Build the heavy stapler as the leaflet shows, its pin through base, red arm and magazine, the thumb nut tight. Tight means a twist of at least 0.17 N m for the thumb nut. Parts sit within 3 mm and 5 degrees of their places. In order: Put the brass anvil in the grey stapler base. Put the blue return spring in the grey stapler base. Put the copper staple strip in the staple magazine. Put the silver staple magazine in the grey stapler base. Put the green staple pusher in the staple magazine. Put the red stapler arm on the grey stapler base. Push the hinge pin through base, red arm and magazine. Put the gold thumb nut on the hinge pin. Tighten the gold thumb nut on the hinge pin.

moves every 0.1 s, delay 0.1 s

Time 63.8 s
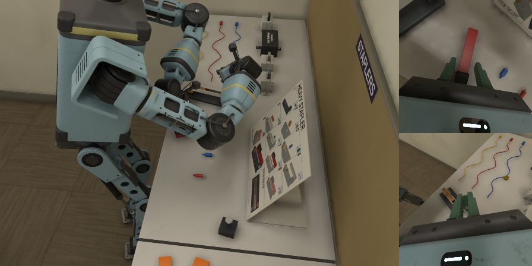C546 R521736560457557570577483561011e514710450 L501759511549586514527500404043e498685572

R478517501502482499500
R481517501503481499500
R484518500503481499500
R488517499502483499500
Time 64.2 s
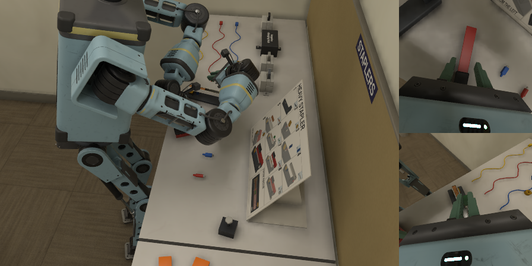C546 R512743560440556557557479580011e512712458 L501760511549586513524500403043e498685572

R492516499502485499500
R495512499502488499500
R497508499501492500500
R499504499501496500500
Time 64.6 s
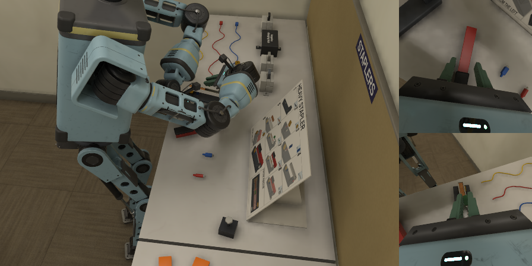C546 R509749560430555545539476589011e511712467 L501760511549586513525500403043e498685572

R500501500 L500501500
hold
hold
hold
R499504499499499499500 L501505500
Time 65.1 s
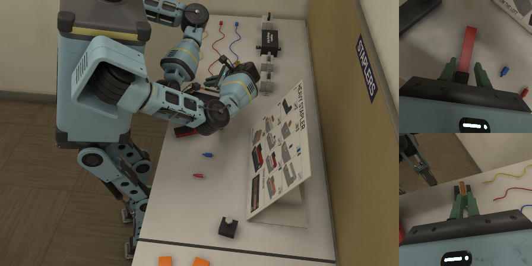C546 R509750560429554544537476590011e511712468 L501760511549586513525500403043e498685572

R497507499499499498500 L502511500
R498509500 L503514501499501501500
R500508500 L503515501
R501505499 L504514501
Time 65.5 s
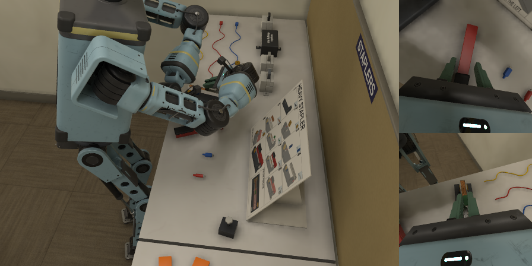C546 R508753559429556543536476590011e510713469 L502764511549587512524500403043e498687573

R503502499 L503512500
R504500498 L501507500
R503499499 L500502500500500500474
R502501499499500498500 L500500500
